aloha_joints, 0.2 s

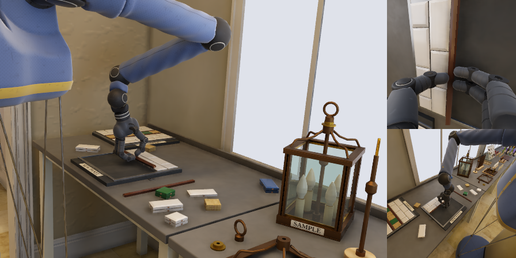R joints 80 22 -121 119 -74 -41 29, 564 -88 41, 30 -11 -95, -90 30 -32, 8, tips 0 -17 159, 15 14 161, -15 14 161. Torso joints 855. Base. Camera -726 -1179 553, 83 52 -22, 54 -84 6
[1.390, 0.377, -2.106, 2.081, -1.294, -0.723, 0.507, 0.05, 0.000, -0.017, 0.159, 0.015, 0.014, 0.161, -0.015, 0.014, 0.161, 0.855, 0.000, 0.000, 0.000]

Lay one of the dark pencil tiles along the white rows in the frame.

[1.385, 0.385, -2.105, 2.088, -1.276, -0.746, 0.501, 0.00, 0.000, -0.009, 0.154, 0.015, 0.007, 0.157, -0.015, 0.008, 0.158, 0.855, 0.000, 0.000, 0.000]
